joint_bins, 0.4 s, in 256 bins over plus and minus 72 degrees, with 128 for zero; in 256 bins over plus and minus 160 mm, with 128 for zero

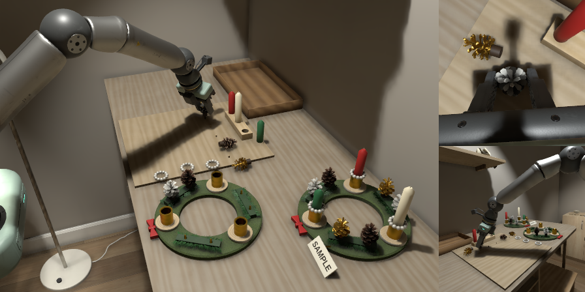R joints -15 50 15 74 -10 31 -7, 700 312 939, 36 26 -90, 59 -81 0, 37. Torso joints 539. Camera 387 -767 1572, 26 78 -57, 94 -33 -1

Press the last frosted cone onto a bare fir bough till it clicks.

144 118 134 141 131 127 116 55 128
